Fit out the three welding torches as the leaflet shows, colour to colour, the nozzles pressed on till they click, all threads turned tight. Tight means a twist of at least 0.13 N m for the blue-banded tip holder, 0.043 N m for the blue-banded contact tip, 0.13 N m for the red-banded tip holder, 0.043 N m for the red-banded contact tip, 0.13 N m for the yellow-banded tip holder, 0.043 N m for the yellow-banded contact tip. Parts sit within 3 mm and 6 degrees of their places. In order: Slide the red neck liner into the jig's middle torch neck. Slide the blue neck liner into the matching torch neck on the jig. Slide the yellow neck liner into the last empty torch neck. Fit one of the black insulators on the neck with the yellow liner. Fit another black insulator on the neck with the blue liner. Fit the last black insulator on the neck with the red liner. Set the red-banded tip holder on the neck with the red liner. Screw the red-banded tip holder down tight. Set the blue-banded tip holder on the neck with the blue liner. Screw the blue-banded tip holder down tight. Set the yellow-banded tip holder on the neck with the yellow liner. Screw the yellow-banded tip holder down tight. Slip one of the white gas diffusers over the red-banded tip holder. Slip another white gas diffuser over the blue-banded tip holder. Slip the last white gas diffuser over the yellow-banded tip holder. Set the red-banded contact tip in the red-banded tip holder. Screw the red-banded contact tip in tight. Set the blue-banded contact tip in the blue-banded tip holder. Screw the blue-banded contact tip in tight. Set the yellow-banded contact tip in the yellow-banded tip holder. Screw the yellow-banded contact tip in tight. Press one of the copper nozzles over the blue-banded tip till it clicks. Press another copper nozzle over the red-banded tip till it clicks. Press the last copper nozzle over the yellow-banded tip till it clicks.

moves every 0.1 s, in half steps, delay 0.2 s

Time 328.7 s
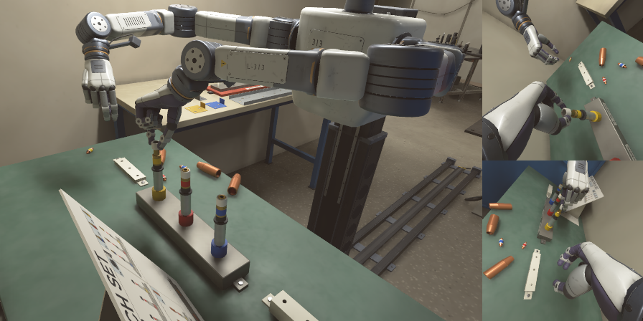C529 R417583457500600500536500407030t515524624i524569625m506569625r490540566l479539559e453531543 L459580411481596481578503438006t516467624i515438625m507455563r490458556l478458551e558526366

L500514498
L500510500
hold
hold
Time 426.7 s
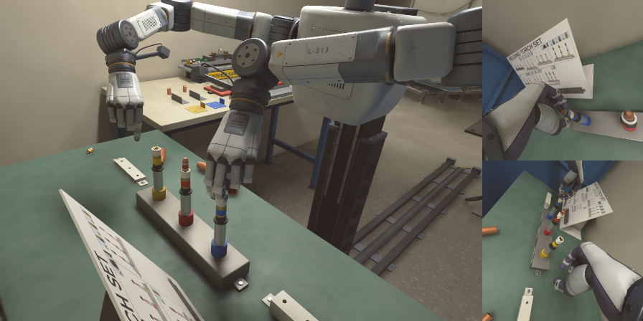C529 R442583429500600501536501407011t515528624i515566626m507543574r490541566l478539559e450524529 L497580369499600500520500598015t515468624i524438626m507439625r490460566l479460559e578513356

L500502502500388496500e419470562
L498498500500390498500e433490551
L498500502502404498500
L500500500502426500500e465506527
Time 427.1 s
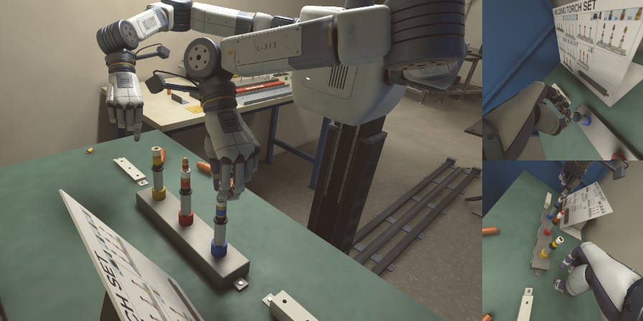C529 R442583429500600501536501407011t515528624i515566626m507543574r490541566l478539559e450524529 L497580369500600500445500584015t515468624i524438626m507439625r490460566l479460559e561510367

L500500500500458500500
L500498500
hold
hold
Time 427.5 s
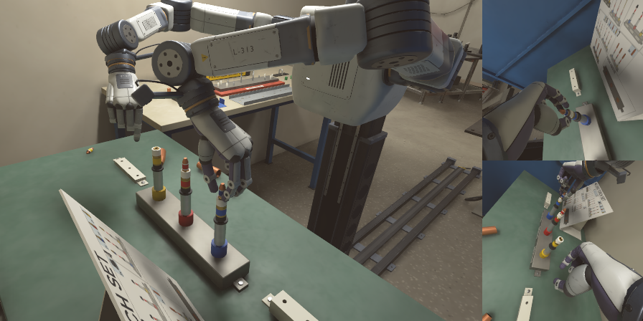C529 R442583429500600501536501407011t515528624i515566626m507543574r490541566l478539559e450524529 L497580369500600500415500552015t515468624i524438626m507439625r490460566l479460559e553510373

L500500498t500497501i500506500m500505500
hold
L500500498500502500500t500496500i500506500m500505500
L500500500500506500500t500495500i500506500m500505500
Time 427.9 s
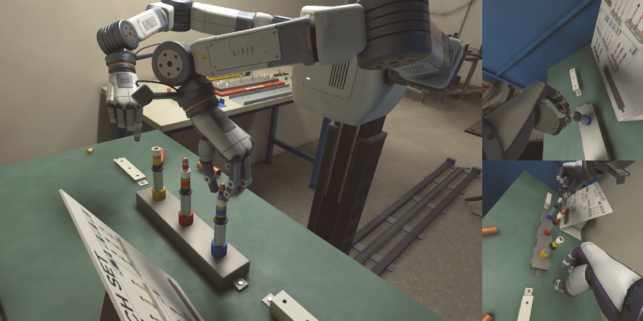C529 R442583429500600501536501407011t515528624i515566626m507543574r490541566l478539559e450524529 L497580369500600500415500552012t515467624i524441626m507441625r490460566l479460559e553511373

L500500500500518500500t500495500i500506500m500501500
L500500500500532500500t500498499i499502499m500502499e510482498
L500500502500554500500t500493497i498503497m499504497r500500499l500500499
L502500502500576500500t501489496i498505497m499506497r500500497l500500497
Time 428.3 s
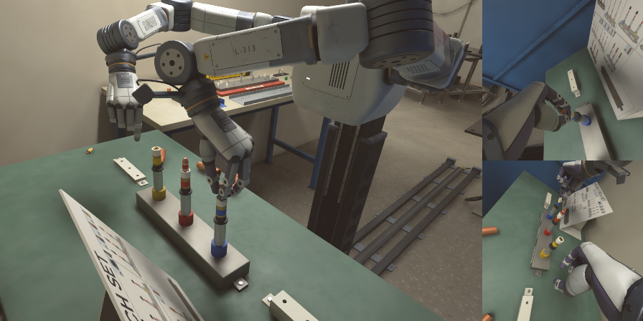C529 R442583429500600501536501407011t515528624i515566626m507543574r490541566l478539559e450524529 L497580369500600500420500559005t516464625i525446627m507444626r490460566l479460559e554510372

L502500500500596500500t500488496i498507497m499506497e549470473
L502498500500608500500r500500497
L504498500500614500500r500500497l501499498e575474462
L504498500500614500500l501499498
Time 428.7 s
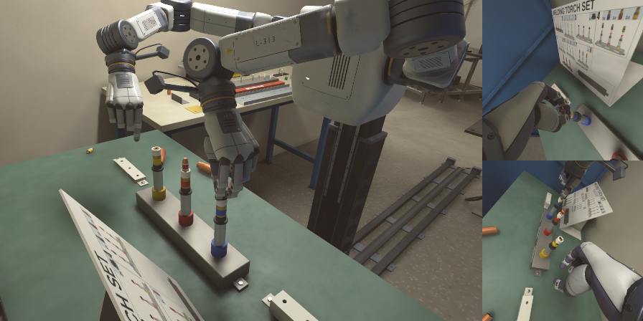C529 R442583429500600500536501407011t515528624i515566626m507543574r490541566l478539559e450524529 L497580369500600500464500593003t516463624i524445625m506445625r490460563l479460557e560505369

L504498500500614500500r500500497l501499498e595492456
L504498500500614500500t499489496r500499497l500500498
L504498500502614502500e599510462
L504498500502612502500i499508497r500499497l500500498
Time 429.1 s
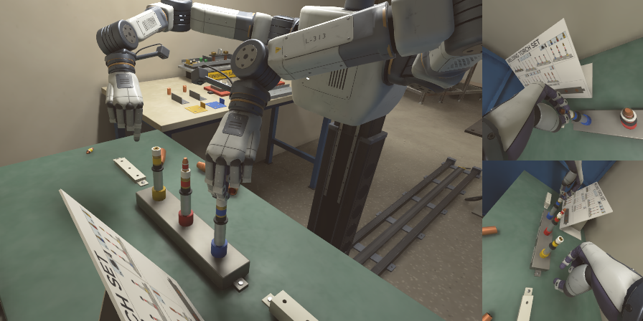C529 R442583429500600500536501407011t515528624i515566626m507543574r490541566l478539559e450524529 L497580369501600500542500591002t516463624i524445625m506445625r490460560l479459554e576502361

L504498498500600502500e576516476
L502498498500588502500e554508487
L502498498502578500500t498491497r500499499l500499499
L500498498502574502500
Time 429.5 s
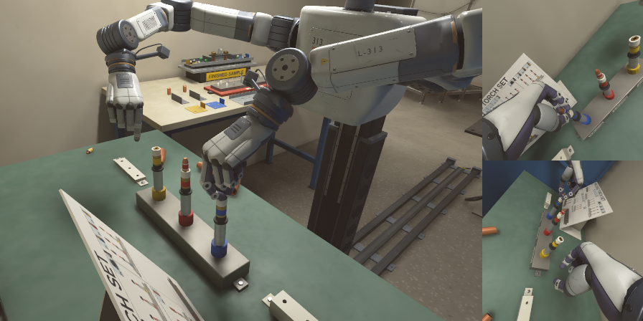C529 R442583429500600501536501407011t515528624i515566626m507543574r490541566l478539559e450524529 L498580369501600499592500539002t516462624i525445625m506445625r490459557l479459552e594504355

L500498498502570502500e522560480
L500498498500568502500i498506498r499499499e516582478
L500498498500574500500e502600480
L500498498500582500500e482602488
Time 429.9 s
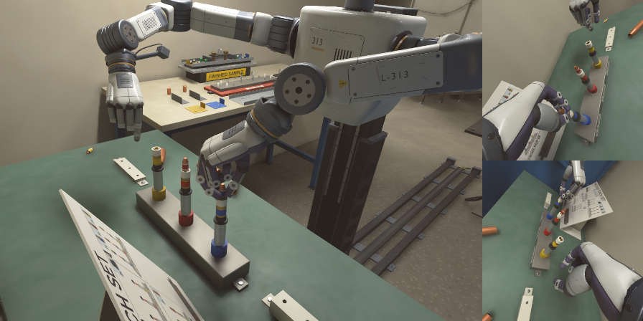C529 R442583429500600501536501407011t515528624i515566626m507543574r490541566l478539559e450524529 L498580369500600499599499489002t516462624i524447625m506445625r490458556l478458551e600510352

L500498498502590500500
L500498498500602500500
L498498498500610500500
L498500498500614502500
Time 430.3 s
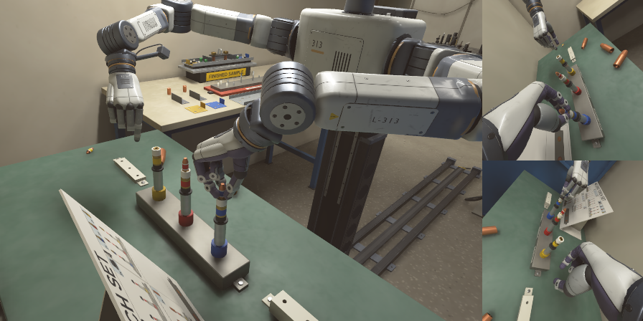C529 R442583429500600501536501407011t515528624i515566626m507543574r490541566l478539559e450525529 L498580369500600500577499436002t516462624i524446625m505444625r490458556l478458551e597529349

L498498500500608500500e397504534
L498498500500594500500e407490536
L498498500498570500500
L500498500498538500500t498489496m500506497
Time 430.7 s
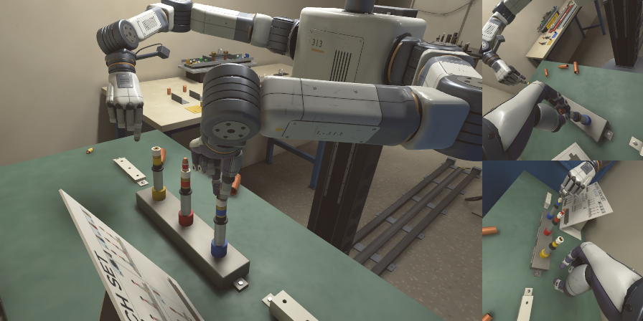C529 R442583429500600501536501407011t515528624i515566626m507543574r490541566l478539559e450525529 L498580368499600500510501401002t515462624i524446625m505445625r490458556l478458551e578534354

hold
hold
hold
hold
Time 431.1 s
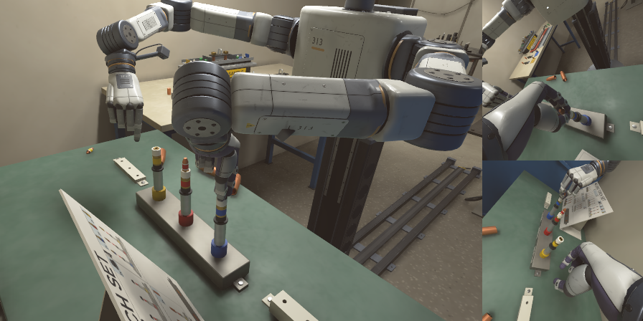C529 R442583429500600501536501407011t515528624i515566626m507543574r490541566l478539559e450524529 L497580368499600501486501401002t515462624i524447625m505445625r490458556l478458551e569533358

hold
L500496500
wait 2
Lt499493498i499504499m500504499
L500496500500496500500t500498500i500501500m500501500
L500496500500482500500t500502500i500499500m500499500
L500498500500462500500t500504500i500496500m500497500e536496481
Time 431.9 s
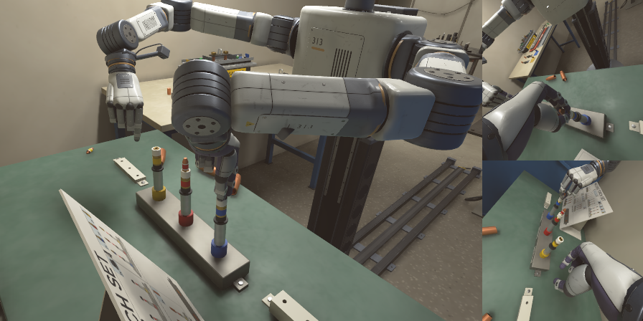C529 R442583429500600501536501407011t515528624i515566626m507543574r490541566l478539559e450524529 L497580368499600500487500401002t515462624i524446626m506444625r490458556l478458551e569533358

L502500500500432500500t500505499i500495499m500496499
Re500498498 L502500500500406500500e593492464
L504500500500392500500t500501500
L502500500500388500500i500497500m500499500r500501502l500501502
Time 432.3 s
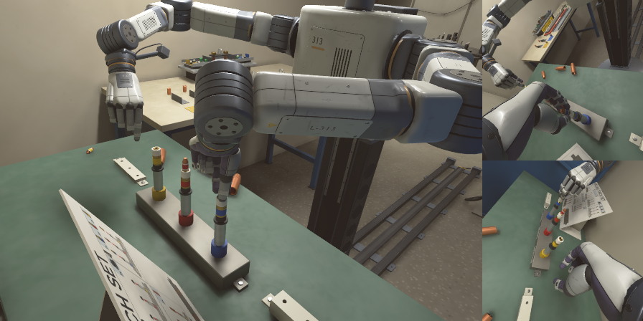C529 R442583429500600500536501407011t515528624i515566626m507543574r490541566l478539559e450524529 L497580368500600499521500402010t515467624i525442625m505441625r490458556l478458551e576532355

L502500502500396502500m500499500r501503503l500502504e584470484
L500500504500402502500t500500501i499498500e566452493
L500500504502412502500t500501500r500501505l501501504
L500500502502418502500t500501500m501499500l501501504e528448503
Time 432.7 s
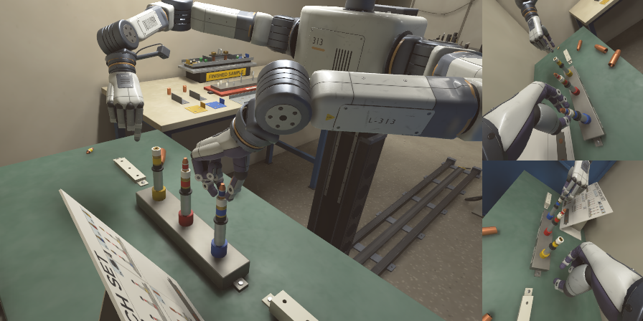C529 R443583429500600501536501407011t515528624i515566626m507543574r490541566l478539559e450524529 L498580368501600499582499443013t515467624i525439625m506439625r490460558l478460554e595529350

L500500502500422502500r500500504
L500500502500422500500e500476504
L500500504500420500500r500500502l500500501e490516498
L500500500500414500500r500500502l500500501e474528499
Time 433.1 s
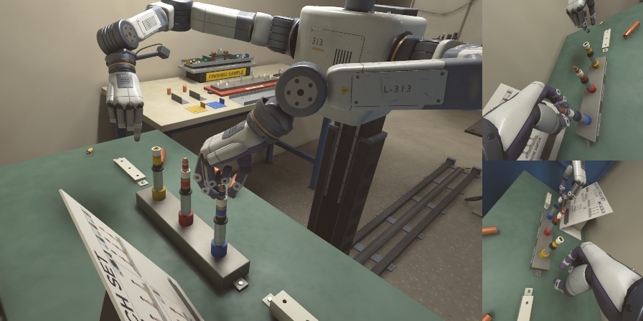C529 R442583429500600501536501407011t515528624i515566626m507543574r490541566l478539559e450524529 L498580369500600499600500496015t515468624i524438625m506438625r490460563l479461558e601518350

L498500500500404500500
L498502500500396500500r500499502
L496500502500390500500
L498500502500388498500e401488528
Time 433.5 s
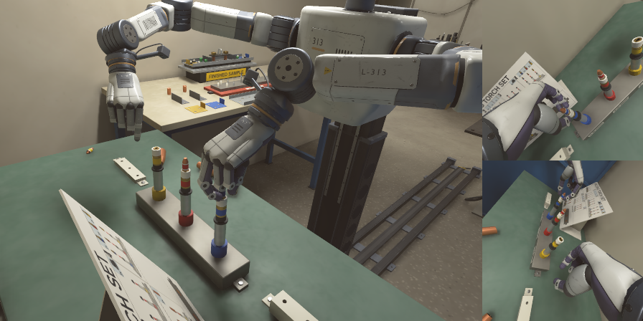C529 R443583429500600501536501407011t515528624i515566626m507543574r490541566l478539559e450524529 L498580369500600500583500556015t515468624i524438625m506438625r490460565l478461559e597521350

L498502500500388496500e395480538
L498502500500386496500
L498502500500386496500e401476552
L500502502500388496500e411448562
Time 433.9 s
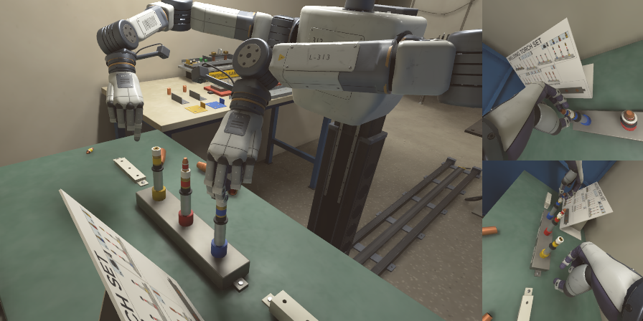C529 R442583429500600501536501407011t515528624i515566626m507543574r490541566l478539559e450524528 L497580369500600501520499598015t515468624i524438625m506438625r490459566l478461559e579518355

L500498500500388496500e417432572
L500496502500390498500e429460563
L498496500500406500500
L500500498500426498500
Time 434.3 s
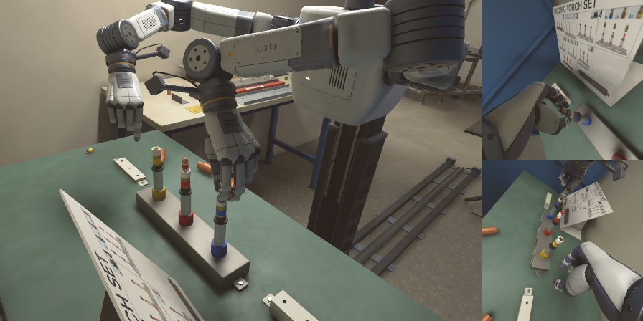C529 R442583429500600501536501407011t515528624i515566626m507543574r490541566l478539559e450524528 L497580369500600501445500584015t515468624i524438625m506438625r490459566l478461559e561510367

L500502498500458498500
hold
hold
hold
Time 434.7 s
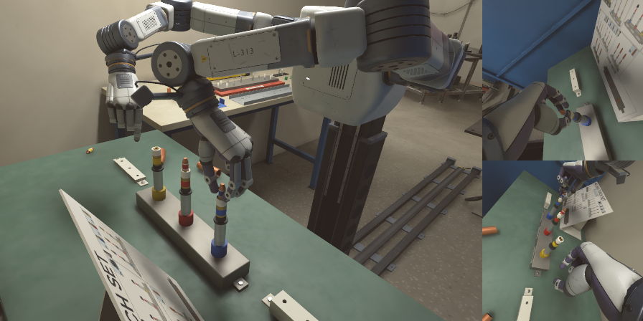C529 R442583429500600501536501407011t515528624i515566626m507543574r490541566l478539559e450524529 L497580369500600500415500552015t515468624i524438625m506438625r490459566l478461559e553512372

hold
hold
L500502498
hold
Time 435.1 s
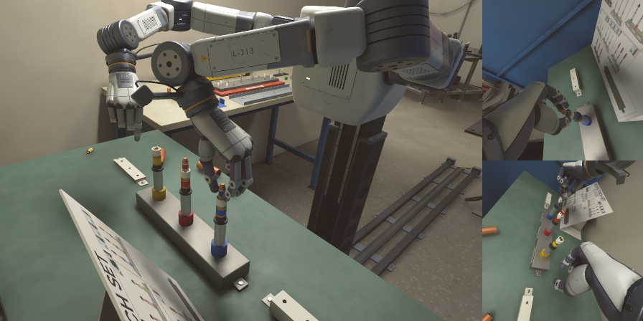C529 R442583429500600501536501407011t515528624i515566626m507543574r490541566l478539559e450524529 L497580369500600500415500552015t515468624i524438625m506438625r490459566l478461559e553512372

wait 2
Lt500496500i500503500m500504500
hold
L498500502500502500500t500496500i500503500m500504500
L500500502500506500500t500501500i500504500m500505500
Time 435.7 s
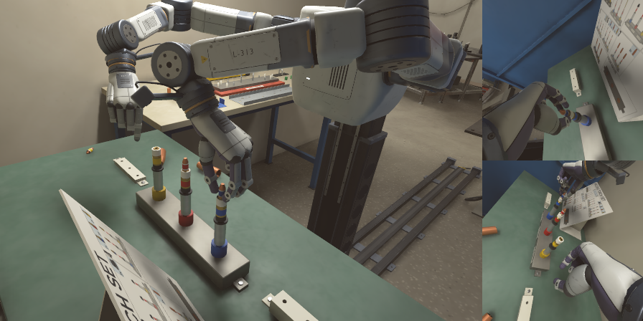C529 R442583429500600501536501407011t515528624i515566626m507543574r490541566l478539559e450524529 L497580369500600500415500552014t515468624i524439625m506439625r490459566l478461559e553512372

L500500502500514500500
L500500500500526500500i500504500m500505500
L500500500500546500500t500499500i499500500m500501500e518476494
L500500500500564500500t501494498i499502499m500502498r500500499l501500499
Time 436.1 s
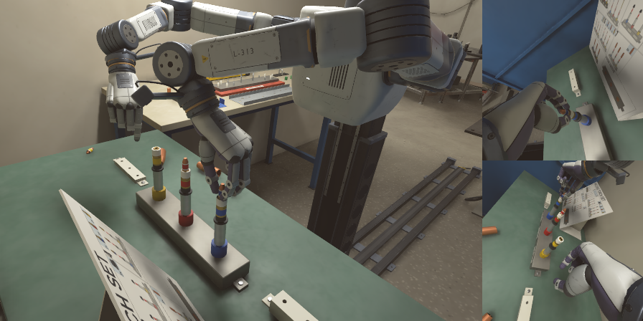C529 R442583429500600501536501407011t515528624i515566626m507543574r490541566l478539559e450524529 L497580369501600500417500556008t515466624i524443625m507444625r490459566l478461559e554511372

L500500502500580500500t501489497i499503498m499504497r500500497l501500497
L500500500502590500500t501487496i499505498m499505497
L500498500502596500500t500490497i499506498r500500497e561474469
L502498500500596502500r500500497l501499497
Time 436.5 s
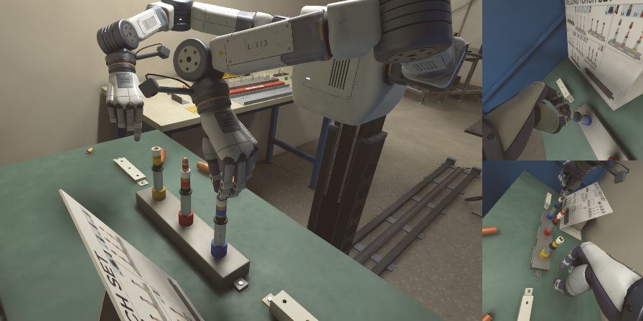C529 R442583429500600500536501407011t515528624i515566626m507543574r490541566l478539559e450524529 L497580369501600500447500585005t516464623i523443625m506445625r490459565l479461558e559507369

L502498500500594502500
L502500500500594500500r500500497e575494464
L502500500500594500500r500500497l500500498
L502500500500596502500e585506466
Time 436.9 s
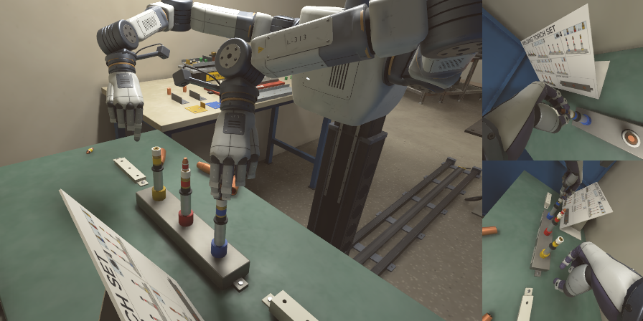C529 R442583429500600500536501407011t515528624i515566626m507543574r490541566l478539559e450524529 L497580369501600500512500599003t516463623i524443625m506446624r490460561l479460555e572503362

L502500500502596502500r500499497l500500498
L502498500502594500500
L500500500500590500500e564518481
L500500500500586500500r499499499l500499499
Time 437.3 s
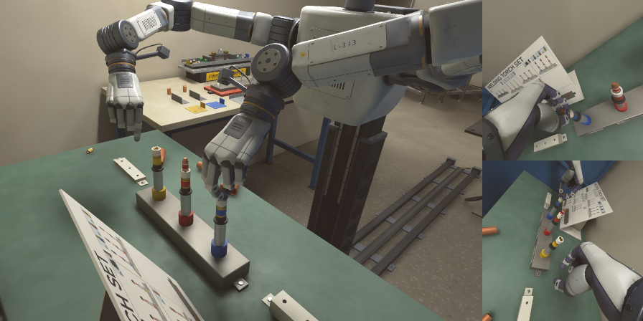C529 R442583429500600500536501407011t515528624i515566626m507543574r490541566l478539559e450524529 L498580369501600500571500570003t516463623i524443625m506446624r491460559l479460553e588504356

L502498500502580500500
L500498498502574502500
L498498500500572502500t499492497i499506498r500499499l500499500
L498498500500574502500e508576482
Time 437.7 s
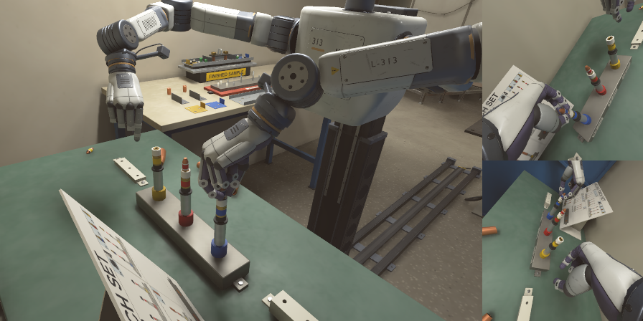C529 R442583429500600501536501407011t515528624i515566626m507543574r490541566l478539559e450524529 L498580369501600499599499516003t516462623i524443625m506445625r490458557l479459551e599508353

L500498500500576500500e492594484
L500500498500582500500t499492498i499504499m500503499r500499499
L500498498500592500500t499491497i499505498
L500498500500596500500m500504498
